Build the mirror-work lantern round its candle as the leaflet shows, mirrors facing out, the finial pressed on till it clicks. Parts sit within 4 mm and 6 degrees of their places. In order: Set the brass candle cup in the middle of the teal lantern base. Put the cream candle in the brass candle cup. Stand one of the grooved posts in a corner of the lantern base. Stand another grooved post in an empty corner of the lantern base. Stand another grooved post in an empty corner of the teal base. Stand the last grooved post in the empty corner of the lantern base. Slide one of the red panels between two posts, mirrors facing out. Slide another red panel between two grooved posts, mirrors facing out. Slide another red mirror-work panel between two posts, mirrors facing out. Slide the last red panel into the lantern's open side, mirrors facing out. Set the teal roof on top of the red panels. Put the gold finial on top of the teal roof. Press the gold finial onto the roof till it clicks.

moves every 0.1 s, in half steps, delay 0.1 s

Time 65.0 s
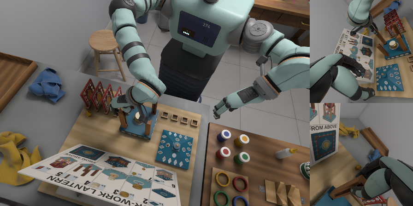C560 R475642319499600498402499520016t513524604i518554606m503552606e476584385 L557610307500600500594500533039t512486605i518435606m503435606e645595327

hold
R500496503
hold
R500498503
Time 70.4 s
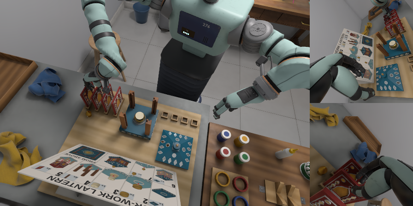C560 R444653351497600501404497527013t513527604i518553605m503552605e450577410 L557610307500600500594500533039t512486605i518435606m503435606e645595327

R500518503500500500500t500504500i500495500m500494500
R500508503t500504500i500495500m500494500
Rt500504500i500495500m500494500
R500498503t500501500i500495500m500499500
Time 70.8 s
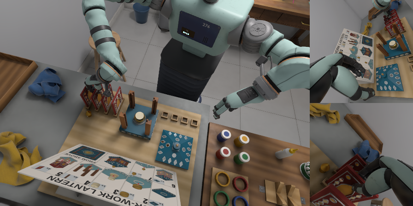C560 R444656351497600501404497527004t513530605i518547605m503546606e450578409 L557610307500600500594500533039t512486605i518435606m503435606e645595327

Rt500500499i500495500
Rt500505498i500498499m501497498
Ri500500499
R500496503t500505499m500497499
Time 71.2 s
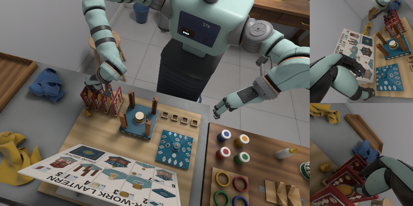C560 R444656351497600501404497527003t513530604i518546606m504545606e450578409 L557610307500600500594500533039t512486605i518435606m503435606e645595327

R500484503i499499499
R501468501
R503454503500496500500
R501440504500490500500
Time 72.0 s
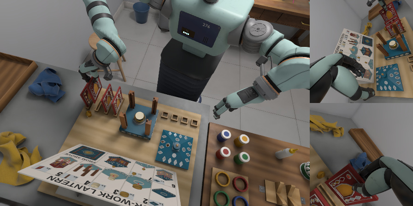C560 R444632351497600500400497499003t513530605i517546605m503545606e448568421 L557610307500600500594500533039t512486605i518435606m503435606e645595327

R523402497500442500500
R543418492500440500500
R565440487500440500500
R587462483501440499500
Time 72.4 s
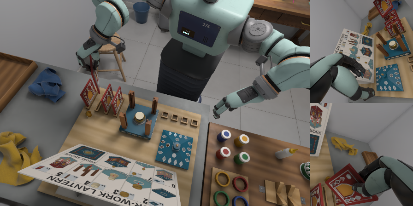C560 R453614349497600498411496455003t513530605i517546605m503545606e446565430 L557610307500600500594500533039t512486605i518435606m503435606e645595327

R601480480501442499500
R606492480499446499500
R608498479499446499500
R608502479500446497500
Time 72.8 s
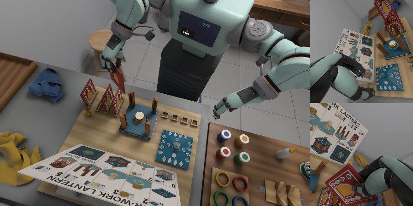C560 R476611345497600497438496422003t513530605i517546605m503545606e448565426 L557610307500600500594500533039t512486605i518435606m503435606e645595327

R599508482500448497500
R585512484500452497500
R557514489500464497500
R530514496499478499500
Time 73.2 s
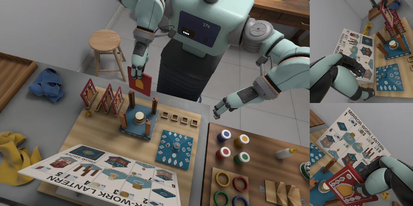C560 R495614341498600497470497405003t513530605i517546605m503545606e449568418 L557610307500600500594500533039t512486605i518435606m503435606e645595327

R511510500499490499500
hold
hold
hold
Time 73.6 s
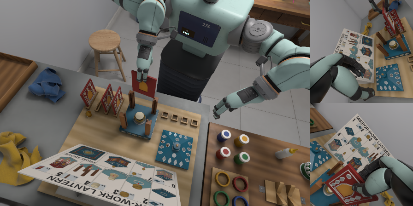C560 R496615340499600497473496404003t513530605i517546605m503545606e449569418 L557610307500600500594500533039t512486605i518435606m503435606e645595327

R500500503501498499500
R500500503501494499500
R499502504499490499500
R499504504499486499500
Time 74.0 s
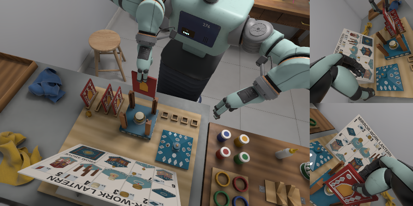C560 R496616340500600497477497403003t513530605i517546605m503545606e448571418 L557610307500600500594500533039t512486605i518435606m503435606e645595327

R500502503500488500500
R500500503500494500500
hold
R500498503500498500500
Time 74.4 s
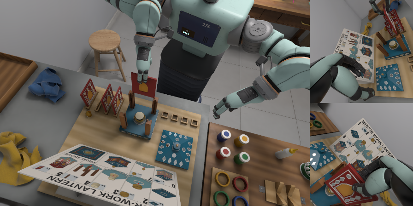C560 R496617340500600497483497402003t513530605i517546605m503545606e447572419 L557610307500600500594500533039t512486605i518435606m503435606e645595327

hold
hold
R499500501
R499502501
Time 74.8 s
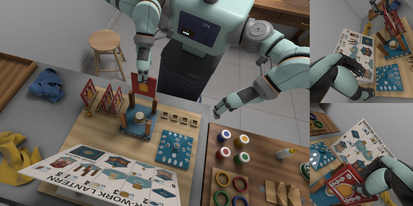C560 R496617340500600497484497401003t513530605i517546605m503545606e447573419 L557610307500600500594500533039t512486605i518435606m503435606e645595327

R499506501
R500510503
R500510503
R500508503
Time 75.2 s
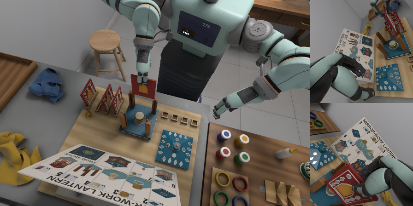C560 R495620340500600497484497401003t513530605i517546605m503545606e446574418 L557610307500600500594500533039t512486605i518435606m503435606e645595327

R500504503
hold
hold
R500508503
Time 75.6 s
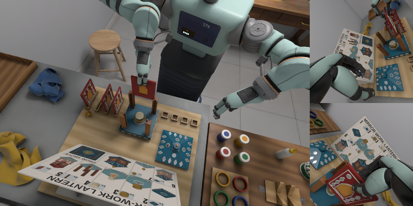C560 R495621340500600497484497401003t513530605i517546605m503545606e446574418 L557610307500600500594500533039t512486605i518435606m503435606e645595327

R500522503
R500536503
R501548504
R501556504
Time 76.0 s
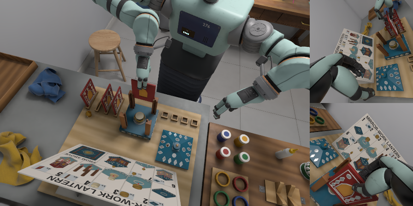C560 R496629340500600497484497401003t513530605i517546605m503545606e445579417 L557610307500600500594500533039t512486605i518435606m503435606e645595327

R500558503
R500556503
R500554503
R501546504
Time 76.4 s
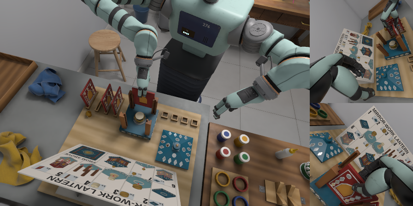C560 R496642340500600497484497401003t513530605i517546605m503545606e444586414 L557610307500600500594500533039t512486605i518435606m503435606e645595327

R501534504
R500522503
R500512503
R500504503
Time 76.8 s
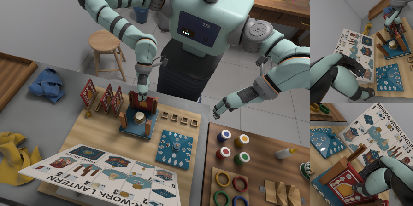C560 R496649340500600497484497401003t513530605i517546605m503545606e444590413 L557610307500600500594500533039t512486605i518435606m503435606e645595327

hold
R500498503
hold
Rt499503499m500498499
Rt500501500i500499500m500499500
Rt500499500i500501500m500501500
Rt500499500i500502500m500502500
Rt500498500i500502500m500503500
Rt500497500i500503500m500503500
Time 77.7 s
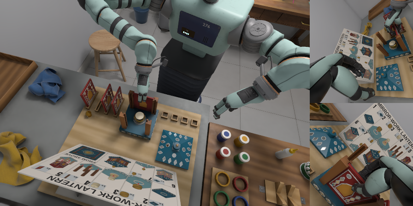C560 R496649340500600497484497401006t513529605i517548605m503547606e443591413 L557610307500600500594500533039t512486605i518435606m503435606e645595327

Rt500495500i500505500m500507500
Rt500497500
hold
hold
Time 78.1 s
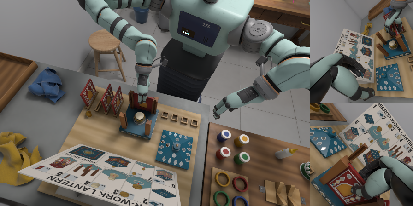C560 R496649340500600497484497401015t512525605i517553605m503553606e443591413 L557610307500600500594500533039t512486605i518435606m503435606e645595327

hold
hold
R501486501
R501472501
R500456503
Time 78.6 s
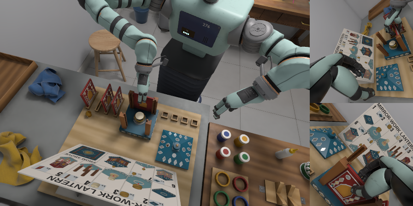C560 R496646340500600497484497401016t512525605i517553605m503554606e444589413 L557610307500600500594500533039t512486605i518435606m503435606e645595327

R499444504500502500500
R494450506500512500500
R484464507500526500500t500498500i500502500m501502500
R457480511500542500500
